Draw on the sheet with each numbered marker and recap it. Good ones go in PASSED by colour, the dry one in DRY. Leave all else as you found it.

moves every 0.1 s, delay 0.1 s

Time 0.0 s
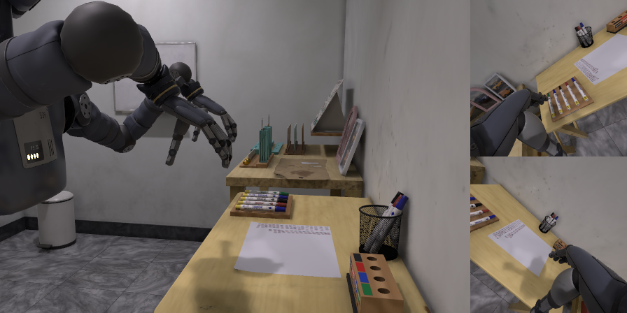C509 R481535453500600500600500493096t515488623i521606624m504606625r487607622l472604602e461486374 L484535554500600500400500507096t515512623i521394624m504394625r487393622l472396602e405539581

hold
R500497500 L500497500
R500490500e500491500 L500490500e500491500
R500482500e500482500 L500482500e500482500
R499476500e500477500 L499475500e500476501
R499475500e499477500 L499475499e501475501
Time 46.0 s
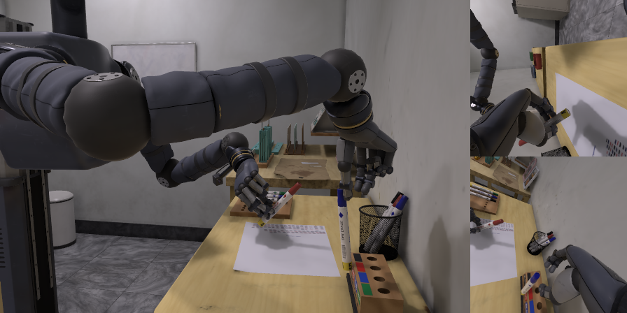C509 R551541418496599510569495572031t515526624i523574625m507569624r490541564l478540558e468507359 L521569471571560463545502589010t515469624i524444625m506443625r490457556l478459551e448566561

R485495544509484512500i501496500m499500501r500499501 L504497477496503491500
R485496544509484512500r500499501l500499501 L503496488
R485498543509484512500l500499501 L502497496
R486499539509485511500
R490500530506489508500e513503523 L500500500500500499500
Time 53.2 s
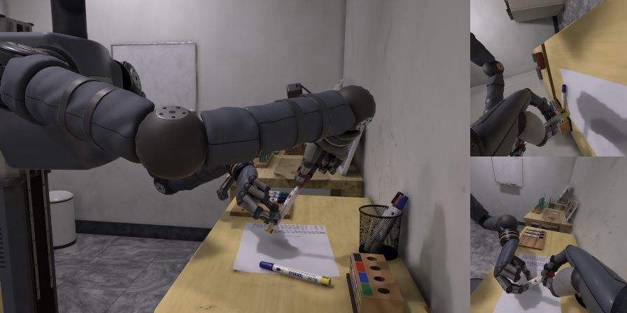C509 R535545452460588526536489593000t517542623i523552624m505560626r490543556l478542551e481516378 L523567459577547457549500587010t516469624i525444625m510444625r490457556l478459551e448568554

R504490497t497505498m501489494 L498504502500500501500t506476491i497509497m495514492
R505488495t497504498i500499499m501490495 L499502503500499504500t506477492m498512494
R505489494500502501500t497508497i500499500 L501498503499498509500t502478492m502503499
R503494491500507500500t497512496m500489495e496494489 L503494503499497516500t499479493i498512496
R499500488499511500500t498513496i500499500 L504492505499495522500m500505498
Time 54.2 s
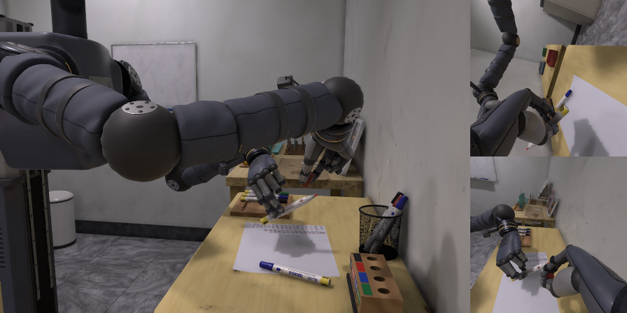C509 R536543443467588534559491580001t516538624i523549624m506559626r490543556l478542551e473515366 L524564464548579463532523592009t518468624i524442626m506446624r490457556l478459551e459564550

R497506490499511500500 L507492507499494528500
R498503495 L507495508499494527500
R499501499500502500500 L507498508500494527500t498482493
L507501508500494528500
L507503508499494528500
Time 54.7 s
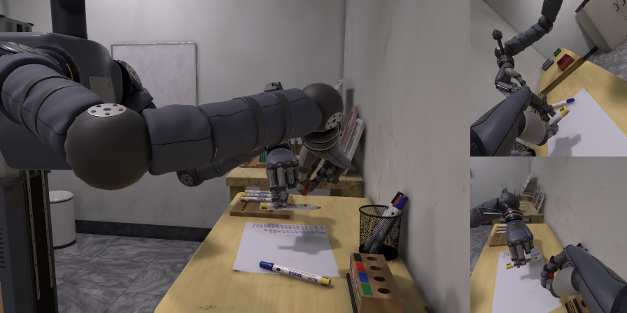C509 R535545439473588538571492570001t516538624i523549624m506559626r490543556l478542551e466515360 L526562468507593465506535593010t517468624i524442626m506445625r490457556l478459551e469559546

L507504508499494527500
L507505508500494527500
L506506508500493527500
L506506508499493527500e509491502
L506506508499494526500e509491503
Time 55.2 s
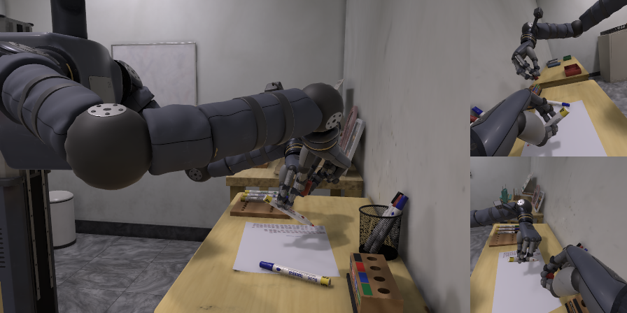C509 R535545439473588538571492570001t516538624i523549624m506559626r490543556l478542551e466515360 L528564472464585461478532592010t517468624i524443626m506445625r490457556l478459551e474555542

L506506509499495524500e508492500
L503505506500496518500
L502502504500497512500t498482494i498509497
Rt497512496 L501501502500499506500
hold
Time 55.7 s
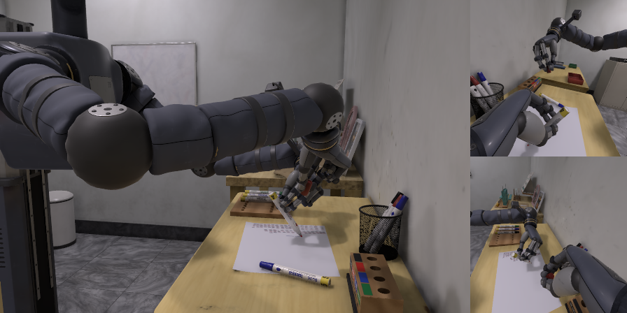C509 R535545439473588538571492570001t516538624i523549624m506559626r490543556l478542551e466515360 L530566475439566456459521589010t516468624i524443626m506445625r490457556l478459551e478552543

hold
hold
L497503500500499497500
L495506500500499495500
L493508501499499494500
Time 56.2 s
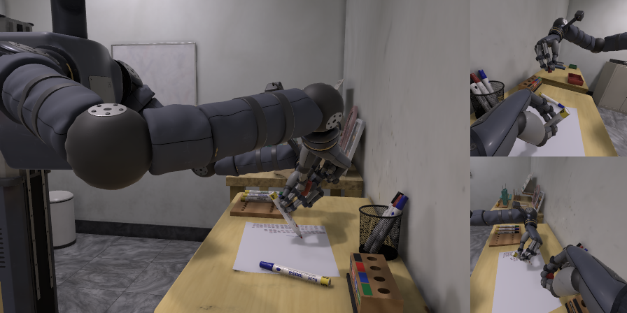C509 R535545439472588538571492570001t515538625i523549624m506559626r490543556l478542551e466515360 L529566475439566456459521589010t515468624i524443626m506444625r490457556l478459551e477552543

L491508501499499494500
L488506501
L485503502
L483501502
L482500502
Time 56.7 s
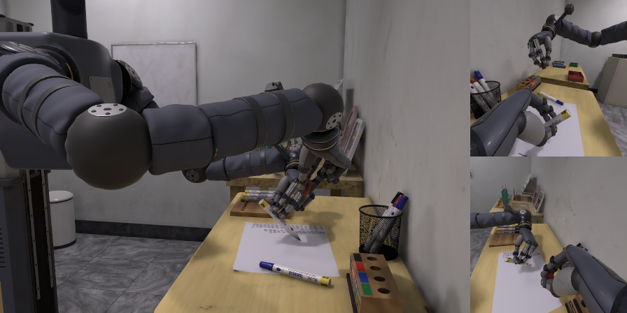C509 R535545439472588538571492570001t515538625i523549624m506559626r490543556l478542551e466515360 L524570476444570455459525588010t514468624i524444626m507444625r490457556l478459551e471557546

L481500502
L481500503500500500500
L483498502
L486495502
L490490501500500497500
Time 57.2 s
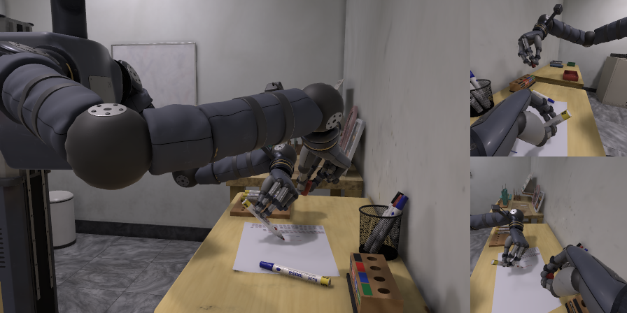C509 R535545439472588538571492570001t515538625i523549624m506559626r490543556l478542551e466515360 L515570477445570455459525588009t514468624i524444626m507444625r490457556l478459551e463562550

L495486498500501493500t501482494i499506497m499510495
L499488495501503485500
L501493492501505478500
L502497490502506473500
L501500489502506471500
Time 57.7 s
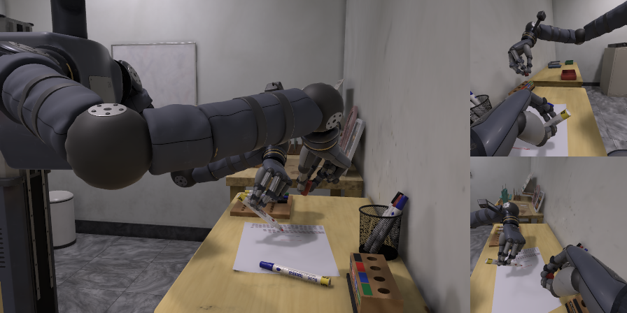C509 R535545439472588538571492570001t515538625i523549624m506559626r490543556l478542551e466515360 L513565475459580457469532590010t514468624i524444625m506444625r490457556l478459551e462562552

L501500490502506470500
L501501490502506470500
L501502490502506470500
L501503490501506470500
R500500502501498499500 L501503490501506469500t502482494
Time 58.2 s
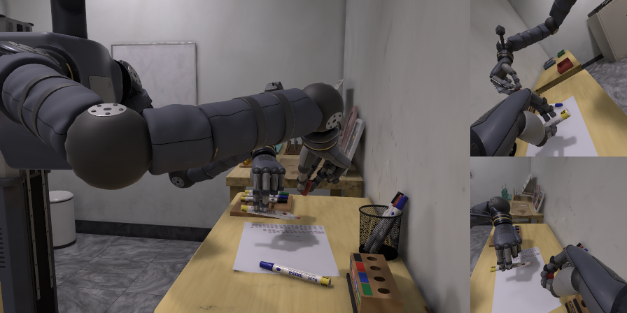C509 R535545439472588538571492570001t515538625i523549624m506559626r490543556l478542551e466515360 L515566470503593463498537593010t514468624i524444625m506444625r490457556l478459551e460563553

R500501504502496498500 L500505490502506470500
R499503507504493496500 L501507491502506470500
R499503510506490495500 L501509491502506470500
R499503513507488494500 L502510491502506470500e482508502
R499504513507488494500 L502511491502506470500
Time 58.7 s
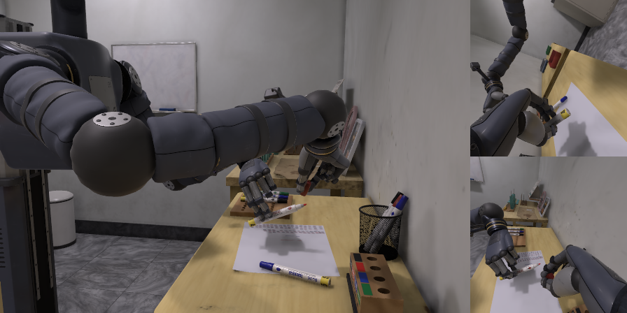C509 R535546442473587540563484576001t515538625i523549624m506559626r490543556l478542551e467518362 L518568465548580464527526593010t515468624i524444625m506444625r490457556l478459551e453566555

R499505513507488494500 L502511490501506470500
R499505512507488494500 L502511491501506470500
R498506511505491495500 L502513492502505475500
R498507509503494497500 L502513495502504480500
R498506506 L501512497501502488500
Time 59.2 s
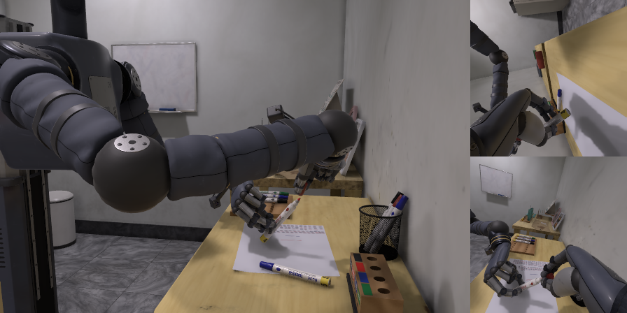C509 R534548449473585545544469584001t515538625i523549624m506559626r490543556l478542551e470525368 L520573460578547459545503589010t515468624i524444625m506444625r490457556l478459551e445568558

R498505504 L500509499
hold
L500501500
R500500500
Re501497499
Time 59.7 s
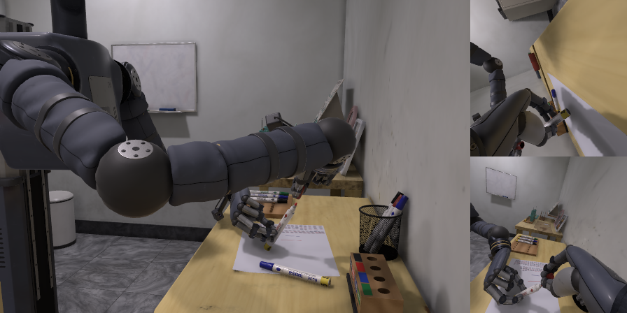C509 R533550451473585545541468585001t515538625i523549624m506559626r490543556l478542551e471526369 L521577459582538458546497589010t515468624i524444625m506444625r490457556l478459551e443568559

hold
hold
R500506496503502499500 L500500500
R500512493506503499500 L500501500
R498512495505502500500t498513495m499487494
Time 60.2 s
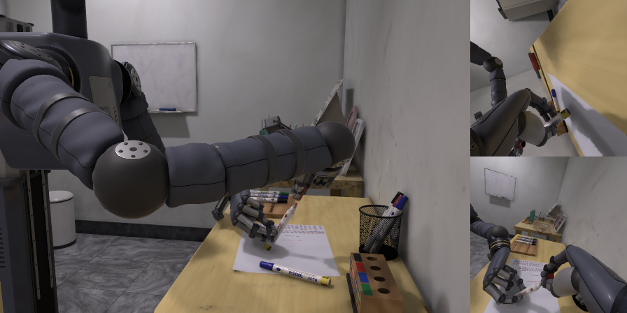C509 R533552450474584548542465584001t515538625i523549624m506559626r490543556l478542551e470526369 L521577459582539458546497589010t515468624i524444625m506444625r490457556l478459551e444568559

R497508499t498512495i499500500m499488494
R496506501 Lt502482494i498506498m499511494
R496505500
R497504500
R498504501
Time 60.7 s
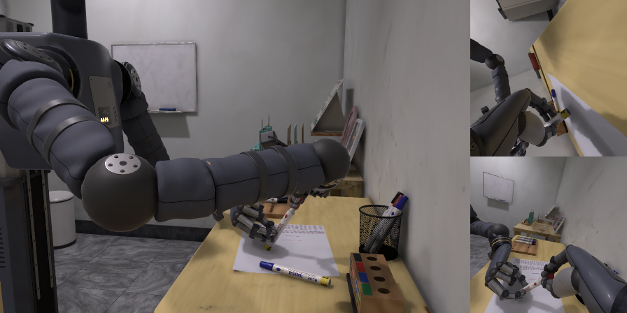C509 R532556449475582551543462582001t515538624i522550624m505559626r490543556l478542551e467530367 L521577459582539458546497589010t515468624i524444625m506444625r490457556l478459551e444568559

R499503502
R499502503498499501500
R501502504495497503500
R503502505493495505500
R503502506491493507500
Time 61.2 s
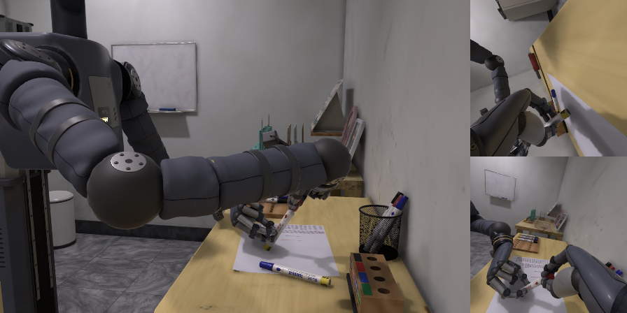C509 R532557450471584547542467585001t515538624i522550624m505559626r490543556l478542551e468530369 L521577459582539458546497589009t515468624i524444625m506444625r490457556l478459551e444568559

R501503506489492508500m500488494
R500503505489492507500t498514495i500499499m500487494
R500504504491493506500t499517494i500498499m500486494
R499504502494495504500
Rm500487494
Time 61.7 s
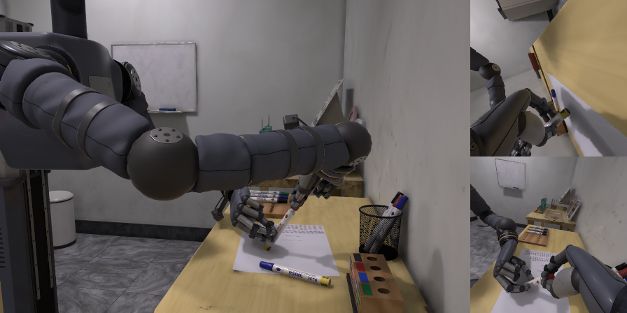C509 R533557452457586529534486593001t515538624i522549623m505559625r490543556l478542551e478523378 L521577459582539458546497589009t515468624i524444625m506445624r490457556l478459551e443568559

R497505501
hold
hold
R499502500 Lm500509496
R500499499500500501500
R502494497501501500500t498517494i499497499
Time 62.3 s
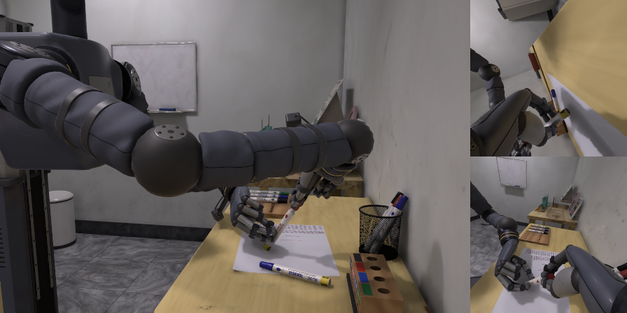C509 R533557452456586527533488594001t515538624i522548623m506559625r490543556l478542551e479522379 L521577459582539458546497589009t515468624i524444625m506445625r490457556l478459551e443568559

R504490495503502498500e497496493
R503490494507505495500t497510497i500500499m500488495e492500486
R500493494509507494500t497511496
R498496494511508493500
R498497494511508492500
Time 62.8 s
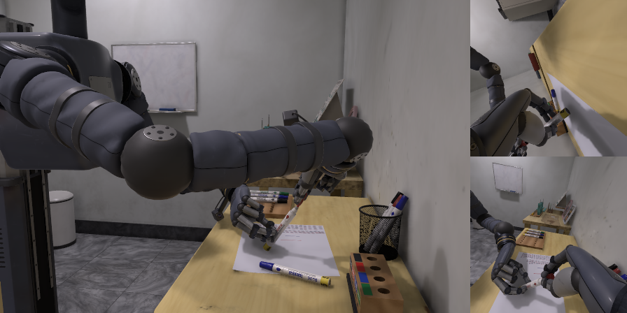C509 R534553450462585537538478590001t514538625i522549623m506560626r490543556l478542551e476523374 L521577459582539458546497589009t515468624i524443625m507445625r490457556l478459551e444568559

R498498496509506494500t499513495i500499500
R498498497506504496500t499512496
L500500500
R500500500501501500500
hold
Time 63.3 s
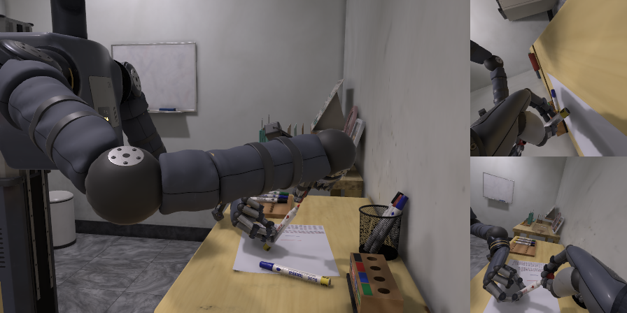C509 R534552448475582551543463582001t514538624i523549623m506560626r490543556l478542551e468528367 L521577459582539458546497589009t515468624i524443625m507445625r490457556l478459551e444568559

R500500500
R500501500501501498500
R499504499506509492500
R497507498510516487500 L500501500
R495507498508513490500t500513495m499487494
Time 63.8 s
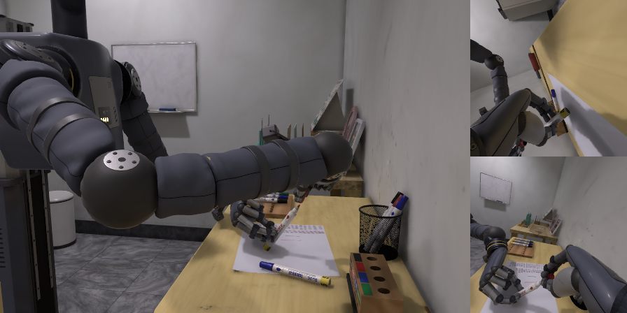C509 R534553449481581555546457578001t514538624i523549623m506560626r490543556l478542551e465530366 L521577459582539458546498589009t515468624i524443625m507445625r490457556l478459551e444568559

R496506500t500515495i499499500
R497506501t500513496
R497506500t499511496i500499500m500488494 Lt500482494i499507498m499509495
R497504500
R497503501
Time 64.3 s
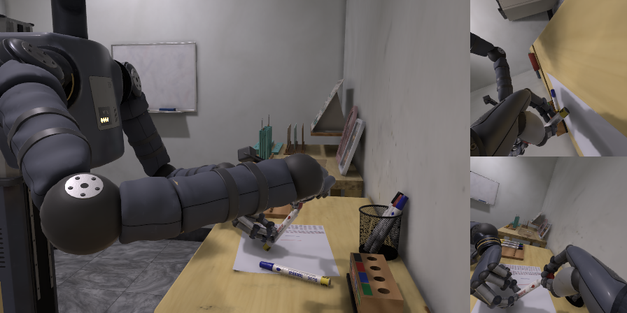C509 R533556449495578562550448569001t515538624i522549623m506560626r490543556l478542551e457535362 L521577459582539458546498589009t515468624i524443625m507445625r490457556l478459551e444568559

R498503503499499501500
R500503503498498501500
R502501504496497503500
R503501505493495505500
R503501506490492506500
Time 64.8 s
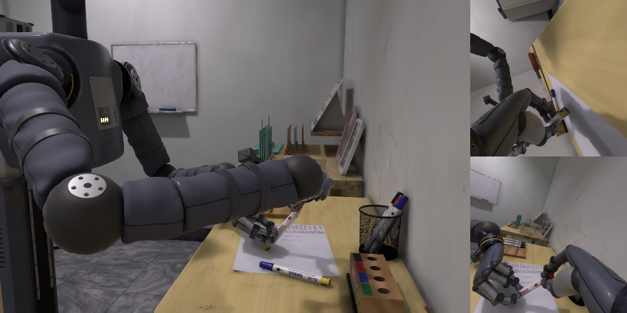C509 R532557449492580560549451572001t515538624i523548623m506559625r490543556l478542551e458535363 L521577459582539458546497589008t515468624i524443626m506445624r490457556l478459551e444568559

R502501506489491506500
R501501504489492506500
R500501503491493505500t500515495i499499499
R501499501495496503500t500513496e511490506 Lt502486496i499507498m499508497
Lt503489497i499506498m499507497
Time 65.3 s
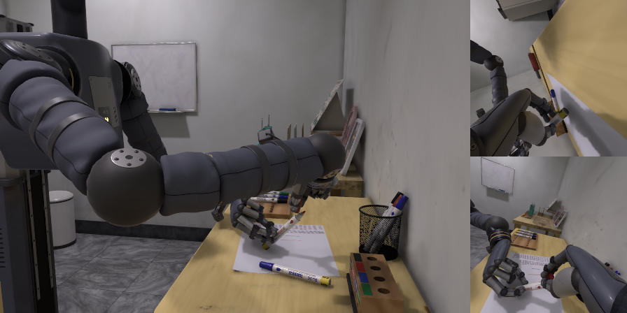C509 R532558451476587542542470586001t515537624i523548623m506559625r490543556l478542551e469528369 L521577459582539458546497589007t513466623i524443626m506445624r490457556l478459551e443568559

R500500500
Lt502495499i499505499m500502500
Lt501495499i499504499m500502500
Lt500503503i500501501m501500502r500503510l501502509
Lt500502503
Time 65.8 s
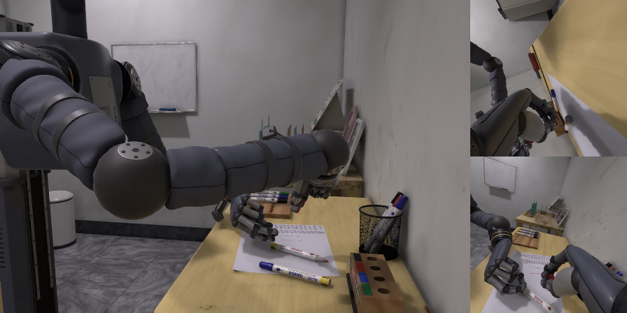C509 R533558451474588541542472586001t515537625i522548623m506559625r490543556l478542551e470527369 L521577459582539458546497589000t515458622i523449624m506450623r490457556l478459551e443568559

Lt500500501
R499501500 Lt500497500
R499501501 Lt501493498i499504499m499504499l500500499
Lt501486495i498508497m499507497r500500497l500500497
Lt501489496i499506497m499505497
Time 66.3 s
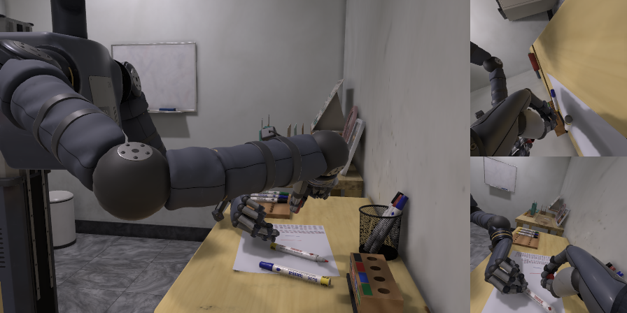C509 R532558451475588541542472586001t515537625i522548623m506559625r490543556l478542551e470527369 L521577459582539458546497589000t515459624i523449626m506450625r490460566l479461560e443568559

Lt500497499i500502499m500501499
R499495496499499501500 L500498500t500500499i500499500m500498500
R499489491i500500501m500489495 L500495500t500508501i501491501m501490501r500500501l500500501
R498479483497498502500 L501491500502500503500t500514501i500485501m500486501r500500502l500500502
R497470475495496504500 L502489499505501507500t500515501i500484500m500484500
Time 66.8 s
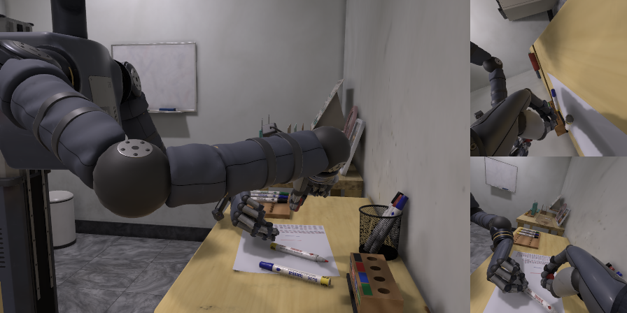C509 R532557450473588540541473587001t515537625i522548623m506559625r490543556l478542551e470526368 L521577459582539458546497589000t515459624i524449625m506449625r490460563l479461557e444568559

R497463470494495505500 L505490499507502512500m500490500r500500502l500500502
R497461468494494505500t500515495i500499499 L506493498510503516500
R497461467494494505500t501517494i500498499m498488495 L508495498512503518500
R496462469494495505500t501518493i499497498m498487494e506472496 L508496497512503519500
R497469475495496504500t501518493 L508496497512503520500
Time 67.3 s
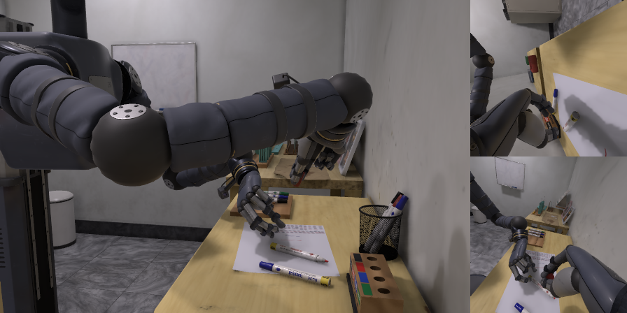C509 R530538434464589528535485592001t515538625i522548623m507559626r490543556l478542551e472514365 L523573458569562463550496586028t515475625i524432625m506432625r490460566l479461560e457564554

R498479482496497503500t500513495i500499499m500488494 L508496497512503520500
R499489491498498502500t499511496i500499500m500488495 L508496497513503520500
R499496497 L508496497513503520500
Rm500489495 L509496497512503519500
R500500500 L509497497512503519500
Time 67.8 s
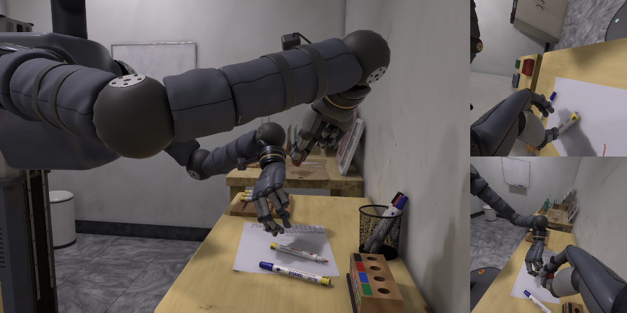C509 R529528425459588522531492595001t516538624i523549624m506560626r490543556l478542551e473507364 L526572458540589477557496582028t515475625i524432625m506432625r490460566l479461560e476553543

L508498497512503519500
L508498496512503519500e524469472
L506501497510502516500e520471476
L505504498508502511500
L503508499505501507500
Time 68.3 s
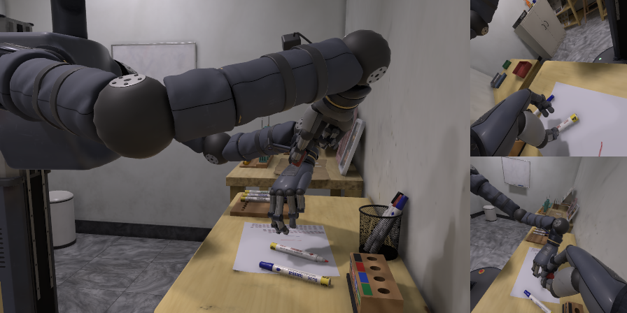C509 R529528425458588522531492595001t516538624i522549624m507560626r490543556l478542551e473507364 L529572457506600496562499579028t515475625i524432625m506432625r490460566l479461560e489538529

L502508500
L501505500
L500502500
hold
hold
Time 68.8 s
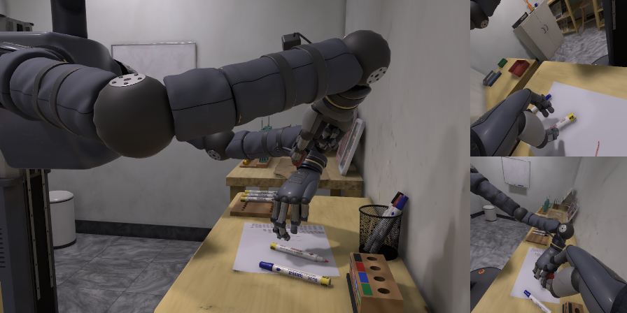C509 R529528425458588522531492595001t516538624i522549624m507560626r490543556l478542551e473507364 L530575456500600500563500578028t515475625i524432625m506432625r490460566l479461560e491536525

L500504500
L500508501500499500500
L500512501
L500513501500498500500
L500512500
L500510500
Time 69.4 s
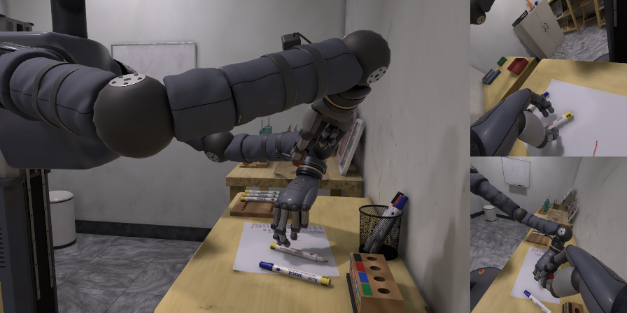C509 R529528425458588522531492595001t516538624i522549624m507560626r490543556l478542551e473507364 L530579457500600500561500579028t515475625i524432625m506432625r490460566l479461560e490538525

L500509500
L500509500
L500507500
L500505500t500493500i500504500m500504500
Li500505500m500505500
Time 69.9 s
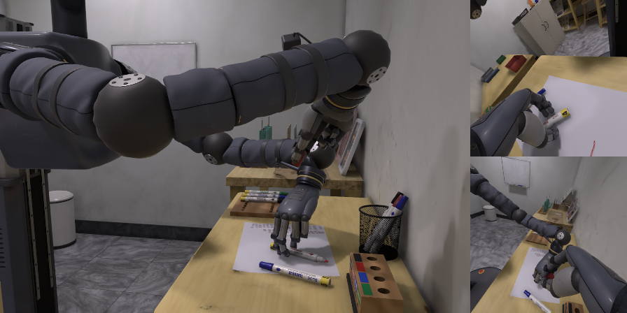C509 R529528425458588522531492595001t516538624i522549624m507560626r490543556l478542551e473507364 L530584457500600500561500579028t515475625i524432625m506432625r490460566l479461560e489539524

Lt500493500i500505500m500505500
Lt500493499i500505500m500505500
Lt500494499i500505500m500505500
Lt500494500i500506500m500506500
Lt500495499i499503499m500503499
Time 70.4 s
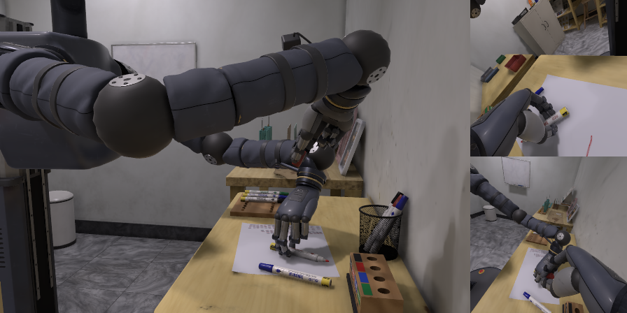C509 R529528425458588522531492595001t516538624i522549624m507560626r490543556l478542551e473507364 L530585457500600500561500579014t515468625i524438626m506439626r490460566l479461560e489539524

Lt501486496i499507498m499507497r500500498l500500498
Lt502478492i498511496m499511495r500500497
Lt502477492i498512496l501500497
Lr500500497
Lr500500497l501499498
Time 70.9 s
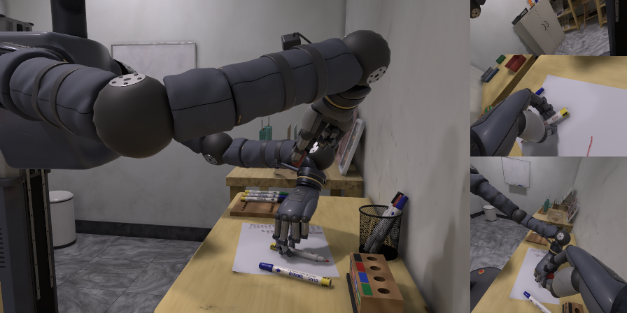C509 R529528425458588522531492595001t516538624i522549624m507560626r490543556l478542551e473507364 L530585457500600500561500579011t515466625i524441626m506441626r491460563l479461557e489539524

Ll500500498
Lr500500497l500500498
hold
Lr499499497l500499498
hold
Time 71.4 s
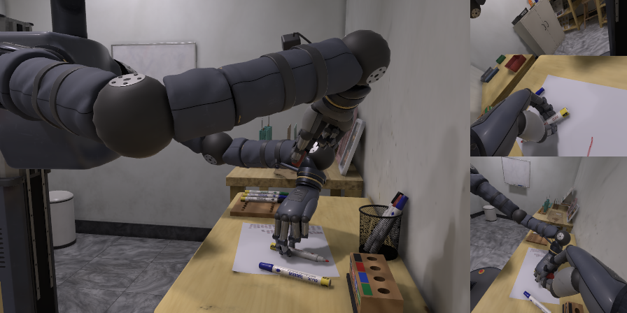C509 R529528425459588522531492595001t516538624i522549624m507560626r490543556l478542551e473507364 L530585457500600500561500579010t515466625i524441626m506441626r491460559l479460554e489539524

hold
L500500500r500499499l500499498
L500498500
L500494500
L500488500499500499500r500499499
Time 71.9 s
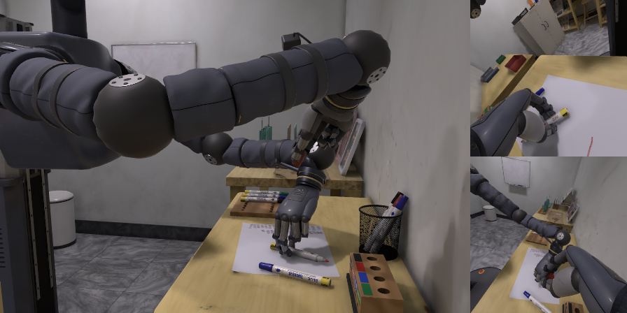C509 R529528425458588522531492595001t516538624i522549624m507560626r490543556l478542551e473507364 L530584457500600500561500579010t515466625i524441626m506441626r490458557l478458551e489539524

L499484501498499497500
L497484502496499493500
L495486503493498490500
L492487503490498486500
L491488503489497484500
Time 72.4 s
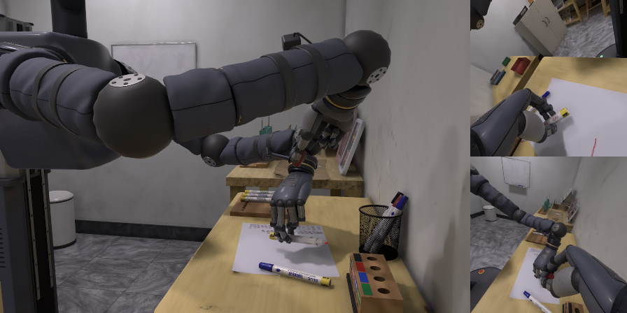C509 R529528425458588522531492595001t516538624i522549624m507560626r490543556l478542551e473507364 L529577457512599492559499581010t515466625i524441626m506441626r490458556l478458551e487542531

L491489503489497483500
L492491503490497484500
Ri500500499m499488494 L495493503492498488500
L497496502495499492500
L498498501
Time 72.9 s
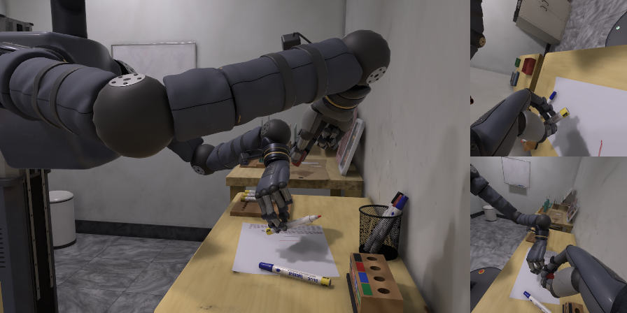C509 R529528425458588522531492595001t516538624i522549623m507560626r490543556l478542551e473507364 L526571458539589477555498584010t515466625i524441626m506441626r490458556l478458551e478551545

L499500500499500499500
hold
hold
R500503504 L498499501498499496500
R501506508502501500500 L496499501495499491500
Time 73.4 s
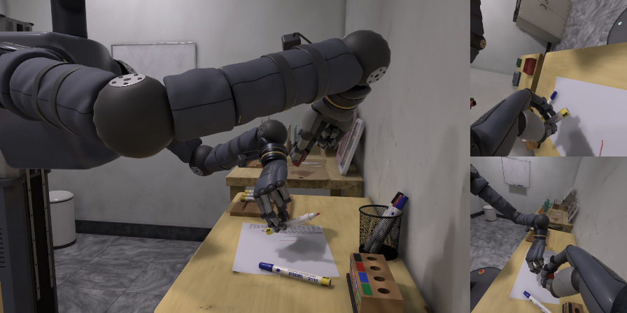C509 R529528425459588522531492595001t516538624i523549623m507559626r490543556l478542551e473507364 L526571458541588476554498584010t515466625i524441626m506441626r490458556l478458551e477552546

R502512514504502499500 L493500503491498485500
R503516519505502498500 L491501504488497481500
R504519522505502498500 L490505504487497478500
R505520523506503499500 L490509503487497478500
R505520523506503499500 L492513502489497482500
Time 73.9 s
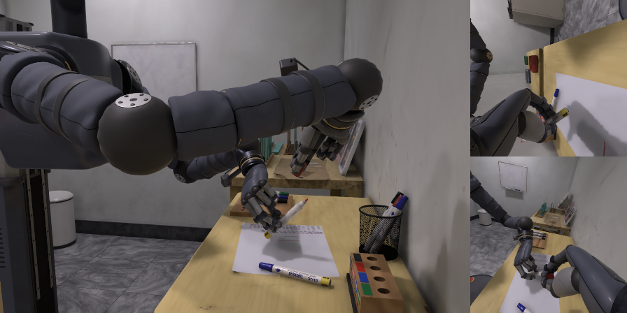C509 R531535435461587530534484593001t516538624i523549623m507559626r490543556l478542551e473512366 L523571459567565464549497587010t515466625i524441626m506441626r490458556l478458551e463560556

R504521523506503498500 L494514501492498487500
R504520523506503498500 L497513501496499492500
R504520522506503498500t499511496i500501501e499514506 L499509501
R502518519505503499500 L500504500
R500516515503502499500
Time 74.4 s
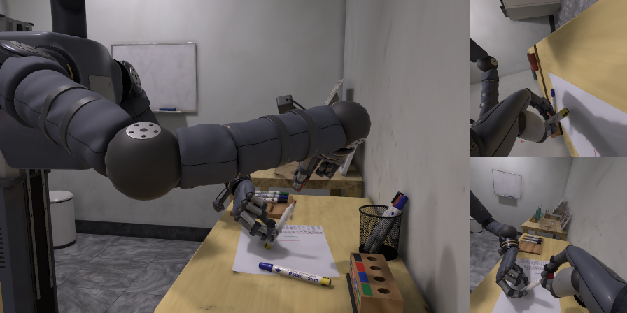C509 R533546447465584541538473588001t516538624i523549623m507559626r490543556l478542551e473521370 L521576460578549461546497589010t515466625i524441626m506441626r490458556l478458551e450565561

R499511509
R499506505 L499500500
R499503502
L500500500
hold
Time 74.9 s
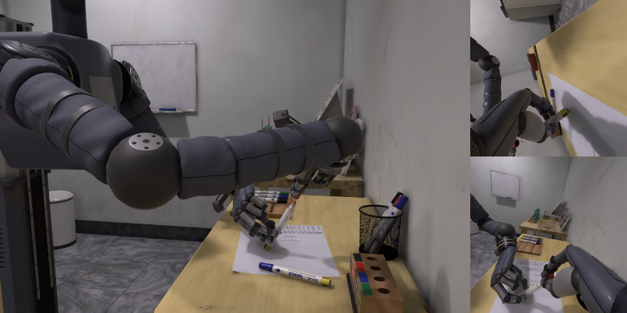C509 R533551451466584543539471587001t516538624i523549624m507559626r490543556l478542551e473524371 L521577459578549461547497588010t515466625i524441626m506441626r490458556l478458551e450565561

hold
R500505498503503497500 L500501500
R499509497506506495500 L500502500
R498510498505505497500t499512496i500499500m499488494
R497507500t499511496
R497506501
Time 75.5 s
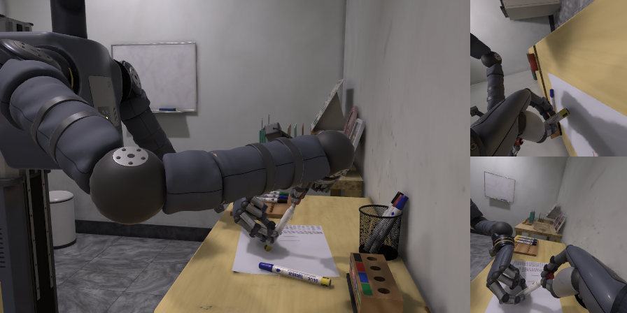C509 R533554450473582549543464583001t516538624i523549624m506559626r490543556l478542551e469528369 L521577459578549461547497588010t515466625i524441626m506441626r490458556l478458551e450565561

R497505500i500501500
R497504500
R497504501
R499503502499499500500
R500503503498498501500
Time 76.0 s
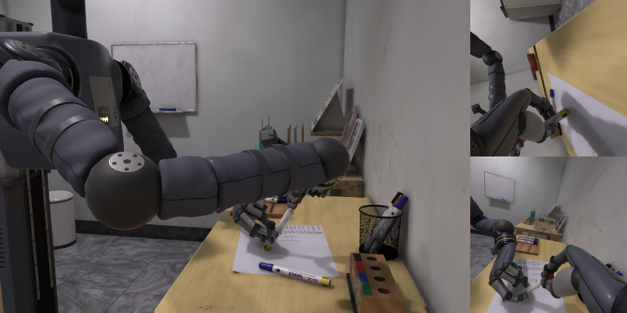C509 R531556451473582549543465583001t516538624i523549623m506559626r490543556l478542551e468530368 L521577459578549461547497588010t514466625i524441626m506441626r490458556l478458551e450565561

R501501504495497502500
R502501505492495504500
R502501506490493506500
R502502505489493507500
R502501504489493506500
